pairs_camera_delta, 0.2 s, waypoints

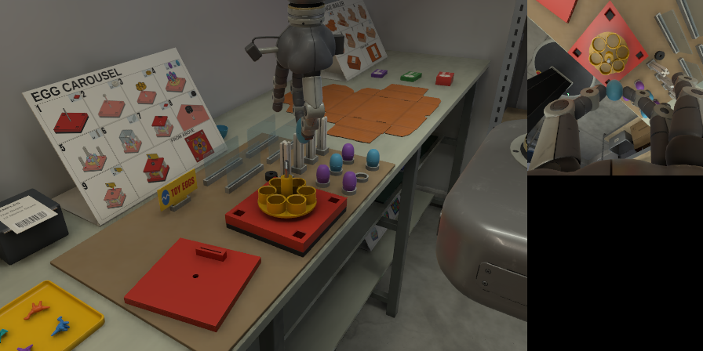R 75 -99 806, 3 85 52, -18 -51 84, 24, tips 0 -26 175, 30 99 175, 0 22 178, -30 95 176. Base. Camera 1314, -4 -88 -48

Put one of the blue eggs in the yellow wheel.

position x=-33 y=+22 z=-23 rotation rx=-0.4 ry=-0.1 rz=-0.1 grip=-15 thumb thumb_x=+0 thumb_y=+5 thumb_z=-2 index index_x=+0 index_y=+0 index_z=+0 middle middle_x=+0 middle_y=-8 middle_z=-2 ring ring_x=+0 ring_y=+0 ring_z=+0
